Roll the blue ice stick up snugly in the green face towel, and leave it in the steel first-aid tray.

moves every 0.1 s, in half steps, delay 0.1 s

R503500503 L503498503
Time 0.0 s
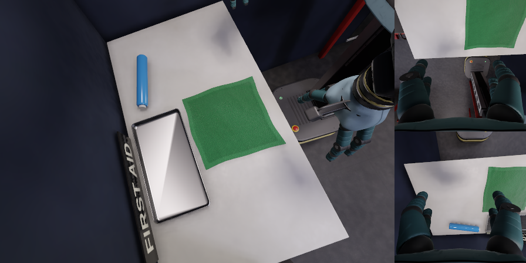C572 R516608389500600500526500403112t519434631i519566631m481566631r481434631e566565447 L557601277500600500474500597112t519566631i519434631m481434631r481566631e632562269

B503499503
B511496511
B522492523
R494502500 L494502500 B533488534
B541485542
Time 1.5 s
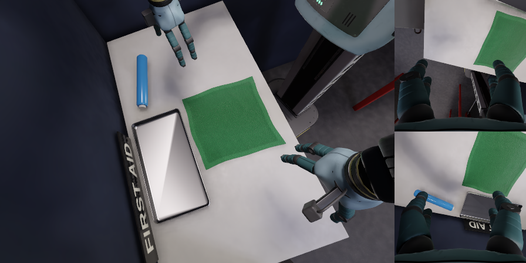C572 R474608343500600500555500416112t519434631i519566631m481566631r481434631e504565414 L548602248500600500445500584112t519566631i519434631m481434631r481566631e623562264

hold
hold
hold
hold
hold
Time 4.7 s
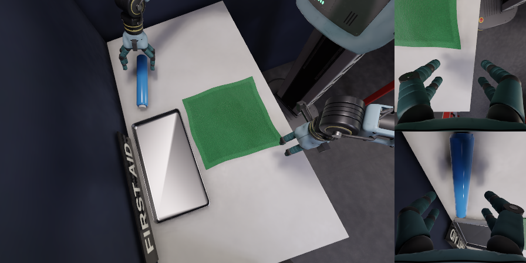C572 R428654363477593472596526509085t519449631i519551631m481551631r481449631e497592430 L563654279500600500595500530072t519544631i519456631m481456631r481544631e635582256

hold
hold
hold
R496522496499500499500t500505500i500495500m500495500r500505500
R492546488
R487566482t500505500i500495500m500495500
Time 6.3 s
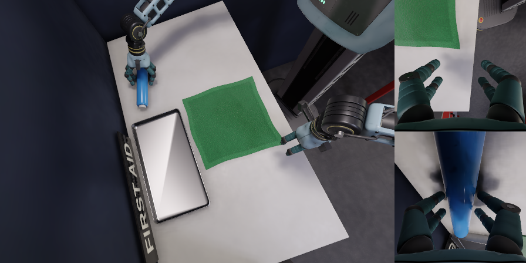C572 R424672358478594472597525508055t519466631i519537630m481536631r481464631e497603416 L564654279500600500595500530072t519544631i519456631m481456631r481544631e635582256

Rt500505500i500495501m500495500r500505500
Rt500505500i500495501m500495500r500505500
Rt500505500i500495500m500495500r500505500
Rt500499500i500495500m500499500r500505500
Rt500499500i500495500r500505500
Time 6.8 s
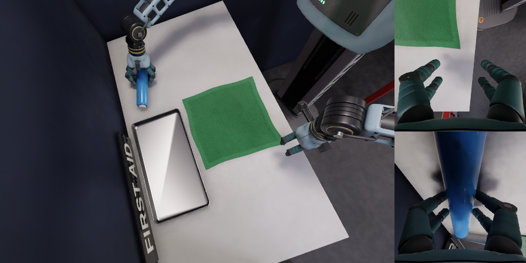C572 R424672358478594472597525508044t519472631i519532631m481532631r481470631e497603415 L564654279500600500595500530072t519544631i519456631m481456631r481544631e635582256

Ri500499501r500500499
Rt500506499i500493500m500491499r500508499
Rt500512497i500486497m500484496r500516496
Rt500515496i500479495m500478494r500522494
R500486503m500478494 Lt500488500i500511500m500511500r500489500
R501450504
R513414496500498500500 Lt500488500i500511500m500511500r500489500
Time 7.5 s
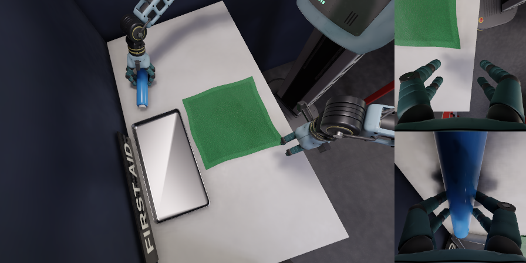C572 R424672358478593472597525508040t519473630i519529630m481530631r481472631e497603416 L564654279500600500595500530069t519543631i519458631m481458631r481543631e635582256

R536384486t500512497 Lt500488500i500512500m500512500r500488500
R566388471500496497500 L504500502t500497500i500505499m500505499r500495499
R596416457502494493500e502444531 Lt500486496i500522494m500522494r500478494
R617452444502492490500e503458521 Lt500498499i500504499m500504499r500496499
R627480437503490489500e504470510 Lt500486496i500520494m500520494r500480494
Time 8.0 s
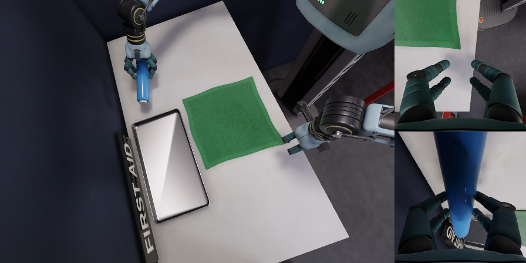C572 R431655354479594472597524509040t519473630i519529630m481530631r481473631e496592424 L563654279500600500595500530037t519527631i519474630m481474630r481527631e635582256

R633494434502490487500e503478500 Lt500503502i500497502m500497502r500503502
R636498434500490489500 Lt500493499i500511497m500511497r500489497
R637500433500490489500 L503500500t500506502i500491503m500491503r500509503
R636502434500490489500 Lt500504501
R636502434502490487500 L500500500
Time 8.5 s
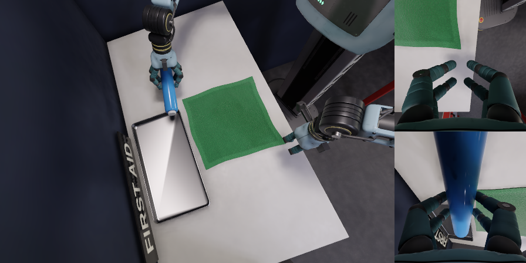C572 R459653340488595472597517516040t519473630i519529630m481530631r481473631e497587425 L563654279500600500595500530020t519520630i519484629m481484629r481517629e635582256

R634502433502492487500 L500500500t500502501
R634502433502492487500 L500500500500502500500
R634502433500490489500
R636502434502490490500e507492437
R636500434502490490500e510492431
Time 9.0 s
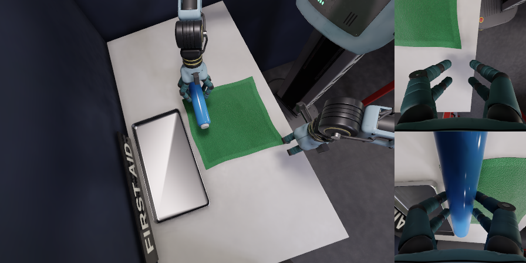C572 R486655326497596474597509522040t519473630i519529630m481530631r481473631e497586417 L563654279500600500596500529031t519524631i519477631m481477631r481524631e634582256

R631508436502490490500e513496428 L501500501
R625520438500492489500e514508427
R608540449500492489500e514522433
R582556462e512530445
R552566477e510534455 L500500503
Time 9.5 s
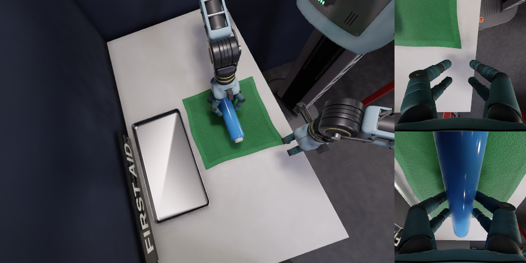C572 R511659314505597475596502528040t519473630i519529630m481530631r481473631e500586403 L563654279500600500596500529031t519524631i519477631m481477631r481524631e634582256

R526564490
R511558498499498499500
R506546503
R501532504
hold
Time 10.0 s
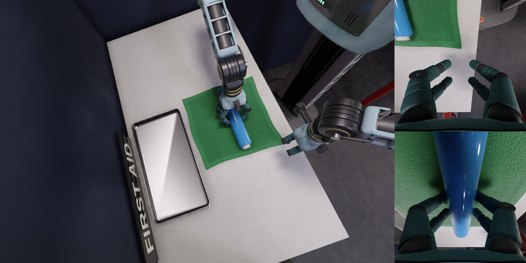C572 R516671311507597475596501530040t519473630i519529630m481530631r481472631e501592397 L563655279500600500596500529031t519524631i519477631m481477631r481524631e634582256

R501510504
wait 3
R501508504
L500500503
hold
hold
Rt500506499i500490498m500489498r500510498 L495504507
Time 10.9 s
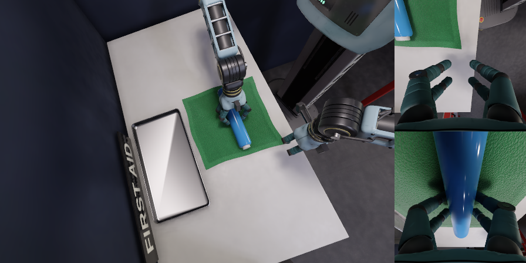C572 R516672311507596474595501530040t519473630i519529631m481530631r481472631e501593397 L563655279500600500596500529031t519524631i519477631m481477631r481524631e634582256

Rt500499500i500499500m500499500r500499500 L491510514
Rt500498500i500502500m500502500r500498500 L488514519
R500506503t500496500i500504500m500504500r500496500 L485518525
R500488503t500491500i500510500m500509500r500491500 L485520528
R501468504i500508500r500491500 L483522532
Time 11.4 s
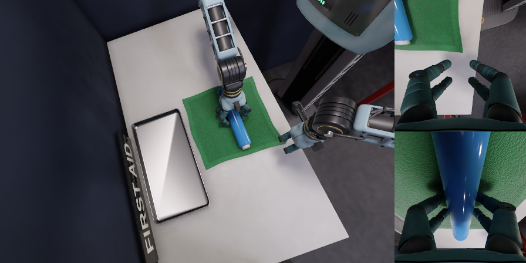C572 R516673311507597475595500530043t519471631i519531631m481532631r481470631e501593396 L561657281500600500596500529031t519524631i519477631m481477631r481524631e631581256

R505444509501500501500i500505500m500504500r500494500 L483526535
R508428517504500502500t500497500 L479528536
R522434545511500503500 L479530536
R537450572520500504500 L479528536
R550474598527502505500 L482526533
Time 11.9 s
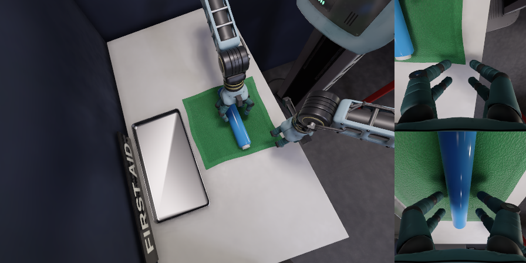C572 R517663314506597477595501530059t519462631i519538631m481538631r481462631e501588399 L557662287500600500596500529031t519524631i519477631m481477631r481524631e622582257

R558490610531502507500 L483522532499500501500
R561508613531500507500e502468517 L485520528
R562520606528500507500 L486520526
R561538583523500504500 L486520524500500500500
R557550559 L488518522
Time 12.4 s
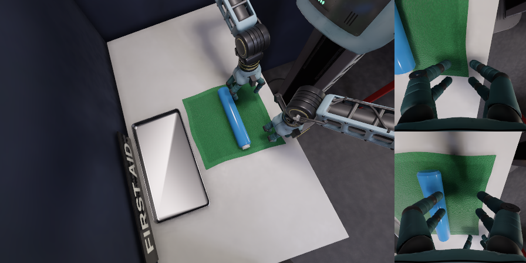C572 R528661334501600495596500529059t519462631i519538631m481538631r481462631e500580404 L553667293500600499596500529031t519524631i519477631m481477631r481524631e614583258

R548556537508500500500 L488516522
R539552521 L489514518
R525534512 L494508514
R514518506
hold
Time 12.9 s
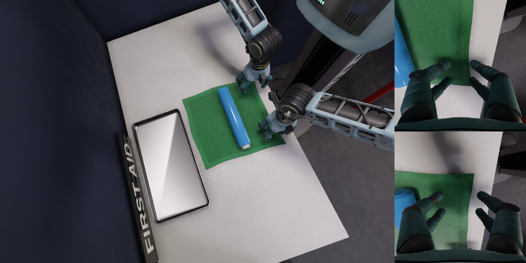C572 R537671342500600501596500529059t519462631i519538631m481538631r481462631e501583401 L551671297500600500596500529031t519524631i519477631m481477631r481524631e609584259

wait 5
R500500503
hold
hold
Rt500512500i500488500m500488500r500512500 L501502501
R501502501497500500500 L500506500
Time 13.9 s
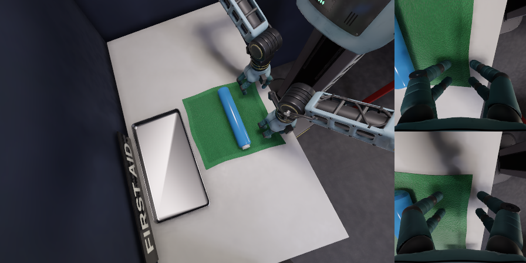C572 R537672343500600501596499529059t519462631i519537631m481538631r481462631e501583401 L551671297500600500596500529031t519524631i519477631m481477631r481524631e609584259

R500506500t500512500i500488500m500488500r500512500 L500510500
R500508500t500502500i500496500m500496500r500504500 L500514500
R499508501t500506499i500490498m500490498r500510498 L500514503
R499506501t500501500i500498500m500497500r500503500 L500514503
R500508500t500507499i500491498m500490498r500510498 L500514503
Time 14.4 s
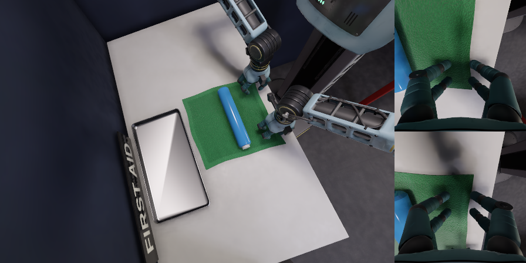C572 R537673343500600500596500529032t519476630i519523630m481524631r481476631e501584401 L551673297500600500596500529031t519524631i519477631m481477631r481524631e608585259

R500510500t500501500i500498500m500497500r500503500 L501514501
R501512501t500499501i500502501m500502501r500498501 L501514501
R501512501t500497501r500495501 L501514501
R501510501m500504501
R500508503 L501506501i500499501m500499501
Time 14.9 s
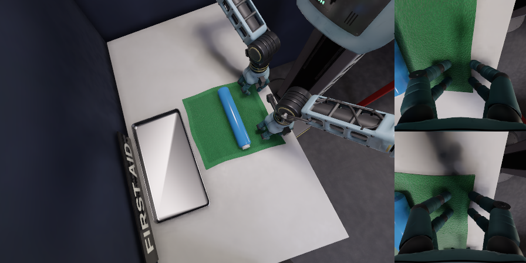C572 R537675342500600500596500529029t519477631i519522630m481522631r481479631e501585400 L550675297500600499596500529031t519524631i519477631m481477631r481524631e607586259

R499504501i500502501r500497501 L501504501
Ri500502501 Li500499501m500499501r500501501
R499502501500500500500i500503501r500496501 L500504500
hold
Rt500498501r500495501 Lr500501501
Li500498501m500498501
hold
Rr500496501
R500504503t500504500i500495500m500495500r500503501 Lt500495500i500504500m500504500r500495500
Rt500505500r500504500 L501504499i500505500m500505500
